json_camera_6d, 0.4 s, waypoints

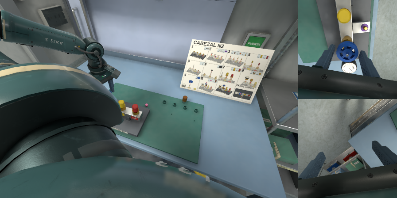R 386 169 153, 0 70 72, -68 -53 51, 110. L -196 -27 582, -1 70 72, -63 55 -55, 57. Base. Head 47 46. Camera 558, 0 -70 -72
{"right": {"position": [0.386, 0.169, 0.153], "rotation": [-0.733, 0.487, -0.474, -0.680, -0.526, 0.511], "gripper": 0.110}, "left": {"position": [-0.196, -0.027, 0.582], "rotation": [0.774, 0.461, -0.434, -0.633, 0.549, -0.546], "gripper": 0.057}, "base": [0.000, 0.000, 0.000], "head": [0.823, 0.799]}

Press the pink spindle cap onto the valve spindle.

{"right": {"position": [0.386, 0.169, 0.153], "rotation": [-0.733, 0.487, -0.474, -0.680, -0.526, 0.511], "gripper": 0.110}, "left": {"position": [-0.187, -0.047, 0.566], "rotation": [0.699, 0.519, -0.491, -0.715, 0.496, -0.493], "gripper": 0.031}, "base": [0.000, 0.000, 0.000], "head": [0.823, 0.799]}
